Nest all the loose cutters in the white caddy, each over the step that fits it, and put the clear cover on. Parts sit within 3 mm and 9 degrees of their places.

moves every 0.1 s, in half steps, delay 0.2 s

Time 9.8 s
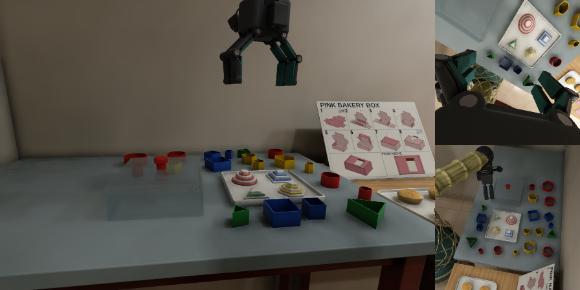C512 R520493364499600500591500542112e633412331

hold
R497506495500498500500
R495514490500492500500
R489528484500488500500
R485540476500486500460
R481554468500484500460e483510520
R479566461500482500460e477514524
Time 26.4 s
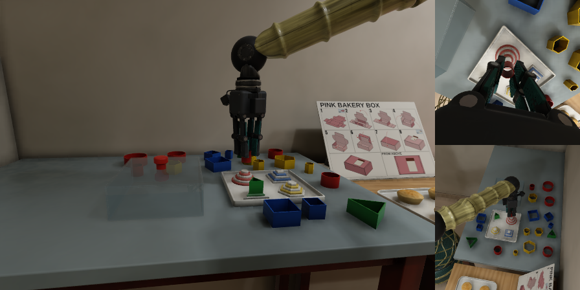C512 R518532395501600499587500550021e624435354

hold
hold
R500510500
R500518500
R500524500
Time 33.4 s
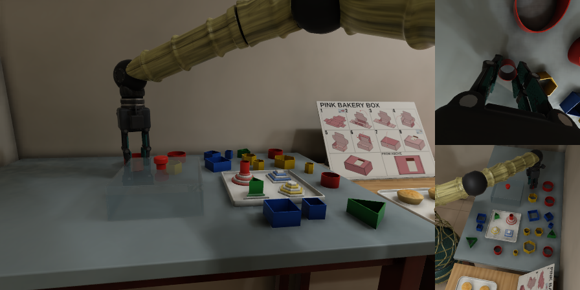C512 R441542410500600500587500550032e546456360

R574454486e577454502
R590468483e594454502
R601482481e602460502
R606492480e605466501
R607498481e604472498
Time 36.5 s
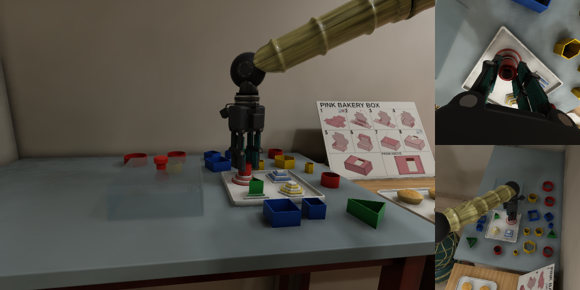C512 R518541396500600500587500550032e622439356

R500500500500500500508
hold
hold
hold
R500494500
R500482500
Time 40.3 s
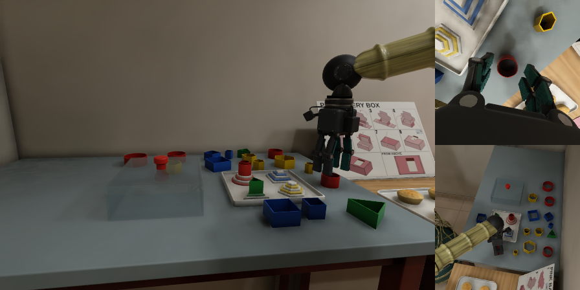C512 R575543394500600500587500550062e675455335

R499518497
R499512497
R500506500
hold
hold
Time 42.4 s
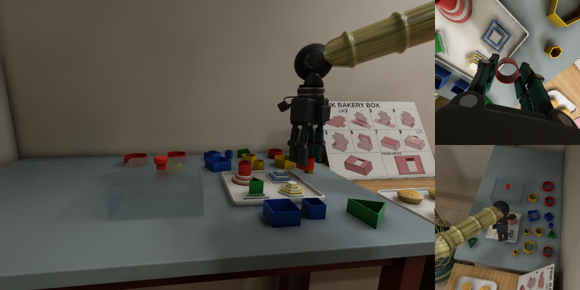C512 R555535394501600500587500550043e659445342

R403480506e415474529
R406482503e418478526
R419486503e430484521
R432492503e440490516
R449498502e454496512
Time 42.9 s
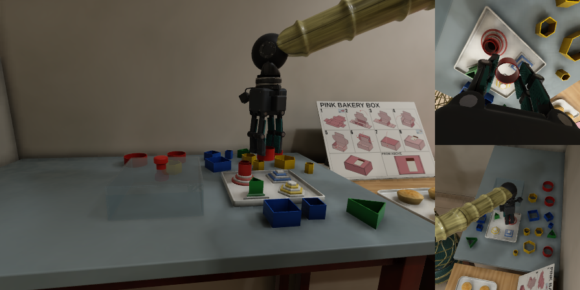C512 R529530396501600500587500550043e636437350

R463502503
R479506501
R489508501
R496504499
hold
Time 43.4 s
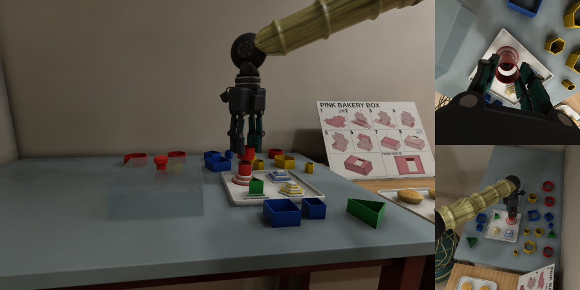C512 R518530396500600500587500550043e624435354

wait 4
R500498500
hold
hold
hold
R500508500
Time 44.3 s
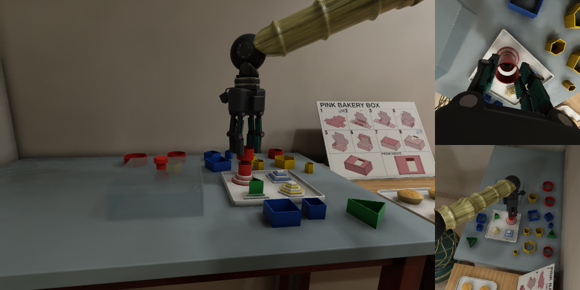C512 R518531396500600500587500550043e623435354

R500520500
R500530500
R498534499
R499534497e496516511
R501532498
R500524500
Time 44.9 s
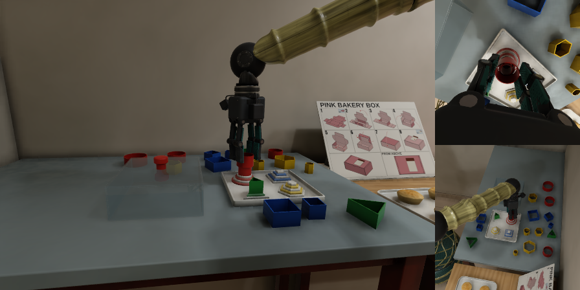C512 R518536396500600500587500550043e622437355

R500516500
R501510498
R501508498
hold
hold
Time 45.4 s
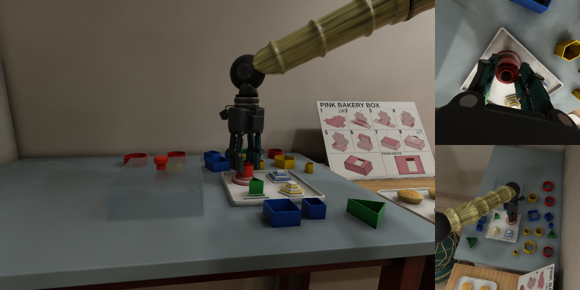C512 R518542396500600500587500550043e621439357

R498500499500500500510
R498500499500500500508
hold
hold
R501498498
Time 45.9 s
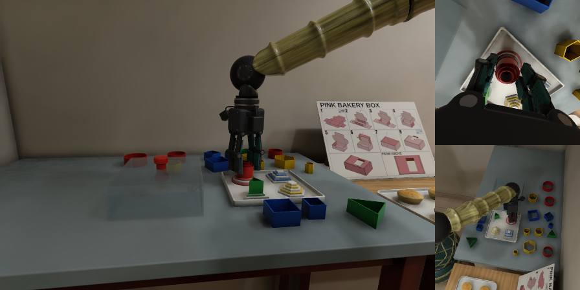C512 R518543396500600500587500550052e621439357

R501486498
R500472500
R501456503500502500500e509488490
R504446508500504500500e512488489
R511448523500506500500e514488490
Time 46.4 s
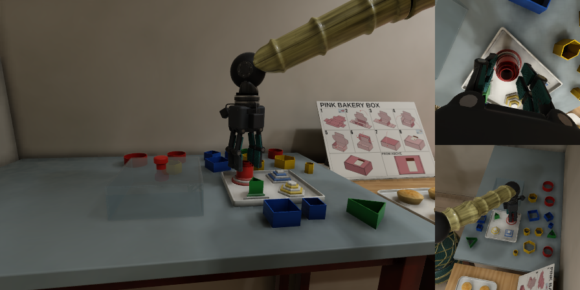C512 R518540396500600500587500550051e622438356

R521458539500508500521e513494492
R534474562500510500500e515506499
R545488580501512498500e515516505
R553502589501512498500e511522510
R554510592500514500500e509526511
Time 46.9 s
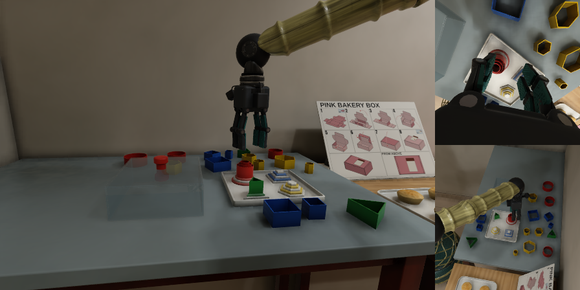C512 R523528405500600500590500545065e626436354

R553514593500514500500e504526514
R553514593503516499500e499526515
R553516593503516499500e494528517
R553516593503516499500e492530518
R553516593502514501500e487530519
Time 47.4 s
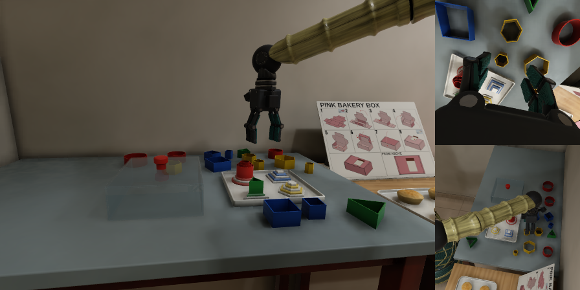C512 R537530430500600499595500532072e628443357

R551518588502514501500e483530520
R545522576501512498500e481532519
R536524564501510498500e481532519
R524526548503510499500
R515526530503508499500
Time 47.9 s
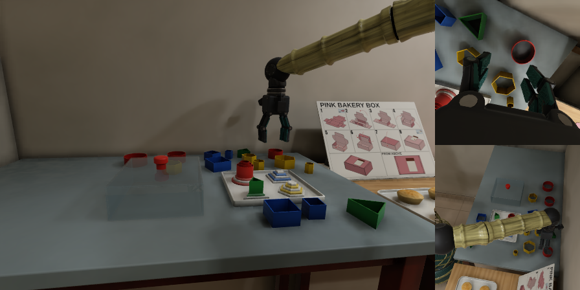C512 R551535454500600499598501519072e624452363

R508522513503506499500
R503514505
R500506500
hold
hold
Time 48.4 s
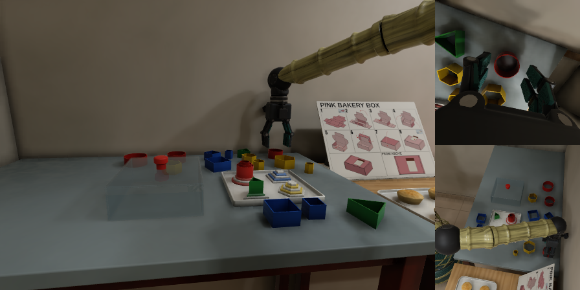C512 R556542462500600499599500513072e621457365

hold
hold
R498508499
R498518499
R498524499
R498522499
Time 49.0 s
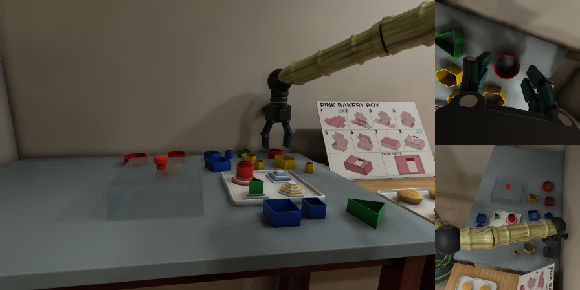C512 R556543462500600500599500513072e621457366

R498516499
R498510499
hold
R501500498
R501500498500500500478
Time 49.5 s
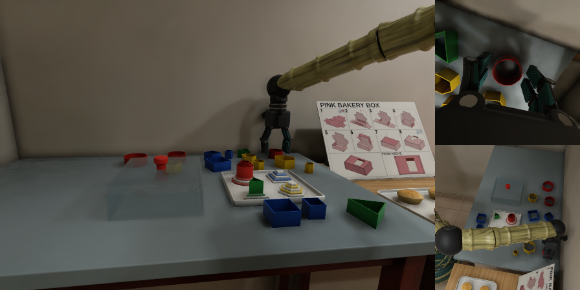C512 R555548462500600500599500513072e620459366

hold
R498498499
hold
hold
hold
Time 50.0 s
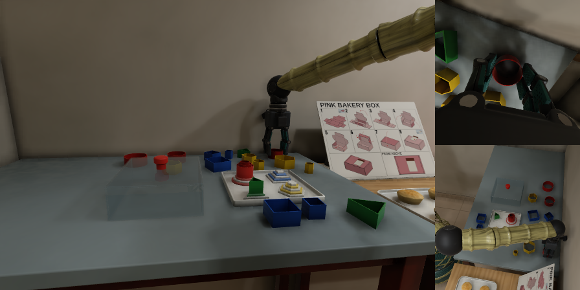C512 R555548462500600500599500513052e620459366

R499486497
R496474492e508492494
R487462477e512482489
R477460461e513472485
R464462442e515462480
R455466424e518460478
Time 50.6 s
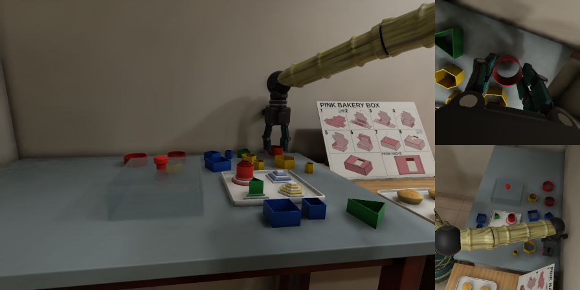C512 R554543460500600500599500513052e622457365

R449472412e516460478
R447478407e512460477
R447482407e507464479
R447482407e504466480
R445482406e500466481
